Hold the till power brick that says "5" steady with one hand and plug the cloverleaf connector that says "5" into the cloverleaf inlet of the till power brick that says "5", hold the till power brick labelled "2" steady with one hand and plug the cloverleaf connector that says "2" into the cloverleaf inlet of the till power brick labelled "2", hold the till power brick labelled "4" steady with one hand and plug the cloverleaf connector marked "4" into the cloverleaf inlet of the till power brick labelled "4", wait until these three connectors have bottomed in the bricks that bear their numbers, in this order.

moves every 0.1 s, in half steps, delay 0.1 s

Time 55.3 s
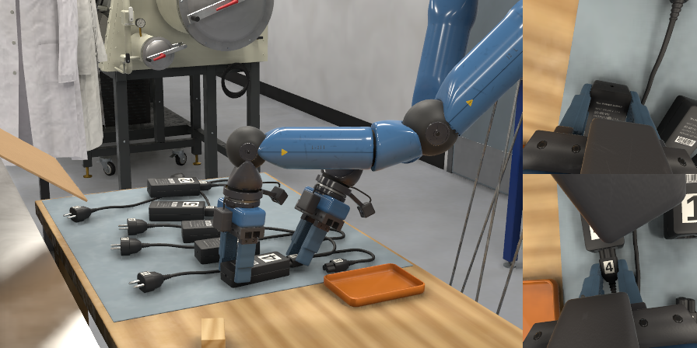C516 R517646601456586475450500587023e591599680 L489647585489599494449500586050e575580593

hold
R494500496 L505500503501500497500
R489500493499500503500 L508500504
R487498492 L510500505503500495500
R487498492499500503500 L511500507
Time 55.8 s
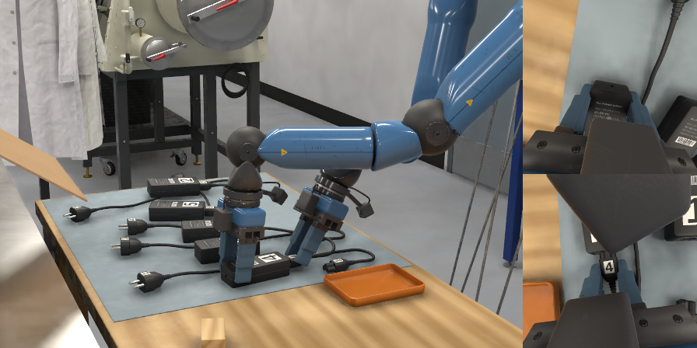C516 R517646601456586475450500587023e591599679 L489647585490599493449501586050e575580593

R487498492497500503500 L513502508504500492500
R485498492 L516504512
R482498491
R484498488497500505500 L516502510
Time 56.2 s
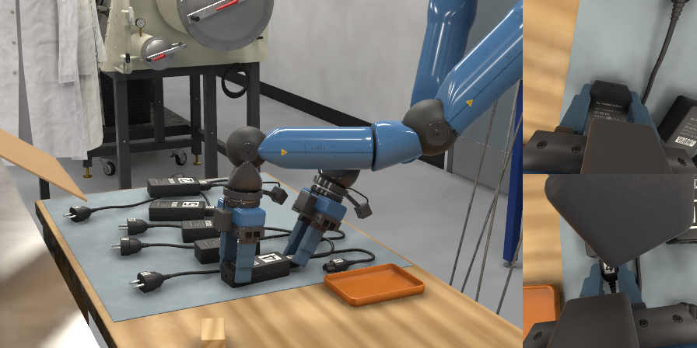C516 R515646600456586475450500587023e590598678 L489647585490599494449500586050e575580593

R486498490
R487498492497500503500 L513502506
R492498494 L510502505503500495500
R495500497498500501500 L506502504501500497500
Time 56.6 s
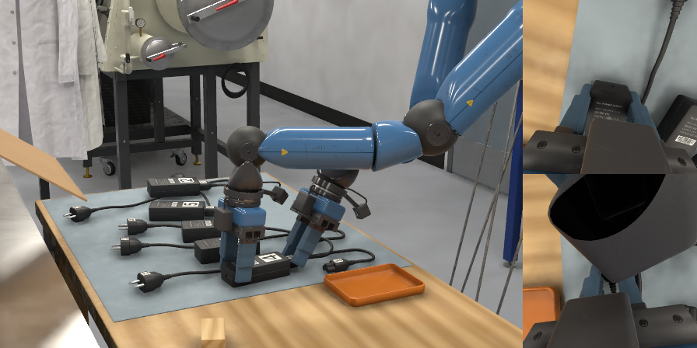C516 R515646600456586475450500587023e590598678 L489647585490599493449500586050e575580593

R500500500500500500500 L503500501
R504500501 L497500499500500500500
R504500501500500500500 L497498499499500503500
hold
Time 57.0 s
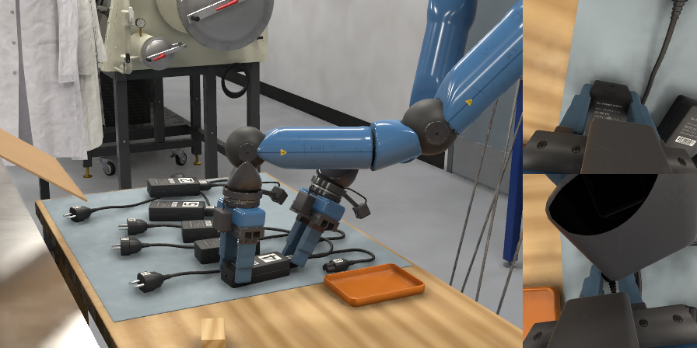C516 R515646600456586475450500587023e590598678 L489647585490599494449500586050e574580593

hold
R503500501
R502500499500500500514 L500500500500500500516
hold
hold
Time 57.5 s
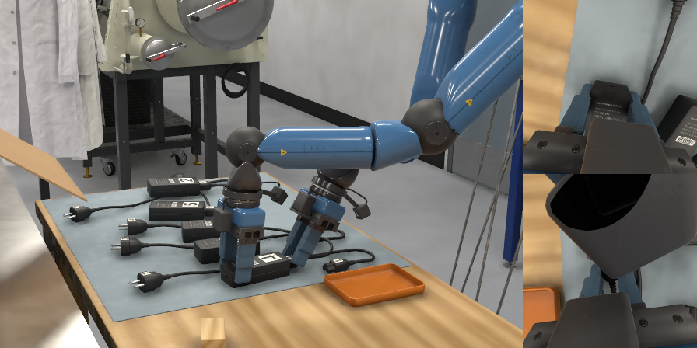C516 R515646600456586475450500587023e590598678 L489647585490599494450500586050e574580593

hold
hold
hold
R501496502 L500496500
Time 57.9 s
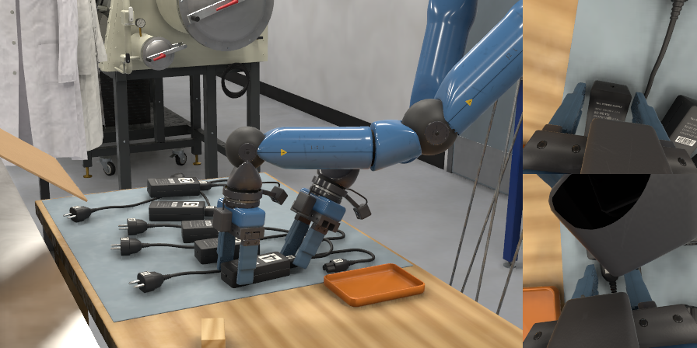C516 R515646600456586475450500587037e590598678 L489647585490599494449500586066e574580593

R506474504 L503474501
R511450507 L504450501
R518432515 L511428496
R521422527 L521416487
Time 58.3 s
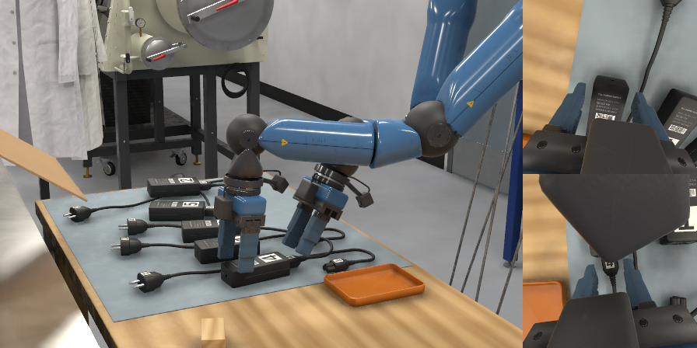C516 R517639601456586475450500587037e591599679 L490639585490599494449500586066e575581593

R522422541 L534420476
R522430550 L541430470
R518446543 L537446471
R512464532 L529464478
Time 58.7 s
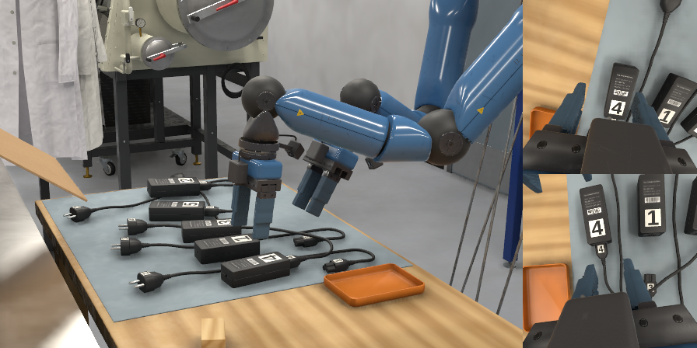C516 R522621611456586474450500587037e594601684 L498621579489599494449500586066e581585591

R505480517 L515482489
hold
L499500498
hold
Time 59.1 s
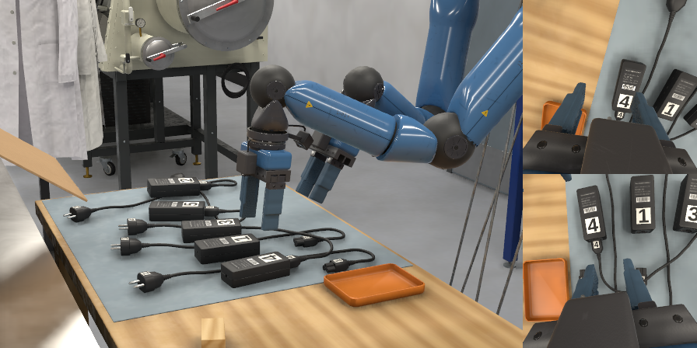C516 R523619613456586475450500587037e595601685 L500619577490599494449500586066e581585590

hold
hold
hold
hold
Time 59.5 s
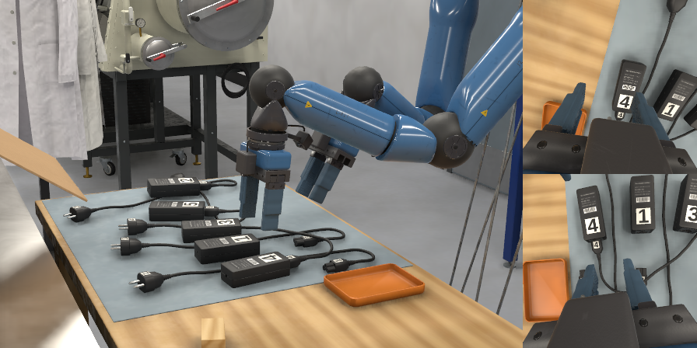C516 R523619613456586475450500587037e595601685 L500619577490599494449500586066e581585590

hold
hold
hold
hold
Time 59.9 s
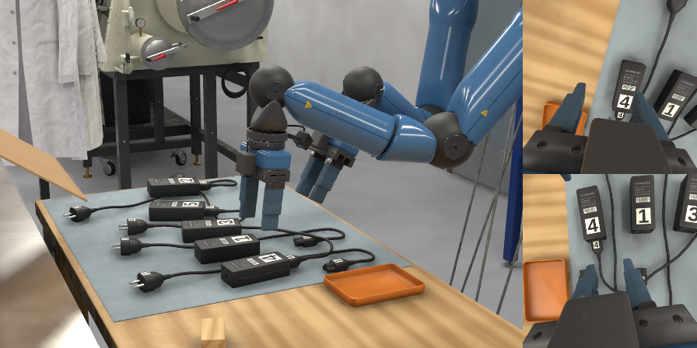C516 R523619613456586475450500587037e595601685 L500619577490599494449500586066e581585590

done
